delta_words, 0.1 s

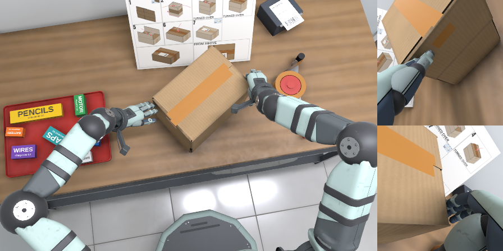R 199 1046 392, 0 100 1, -4 -1 100, 71, tips 12 -2 104, 17 81 105, 4 80 105, -10 81 102. L -159 1055 275, -13 98 -13, -70 -18 -69, 24, tips 46 -87 63, 23 -121 81, 3 -128 86, -14 -120 84. Base. Camera 1222, 1 97 26, 100 -1 0

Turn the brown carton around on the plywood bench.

R left 1 near 28 cw 7 close 1t500501500i500499500m500500500r500500500 L left 12 away 38 cw 8 open 1t500500500i500500500m500498498r500498497 B500500500
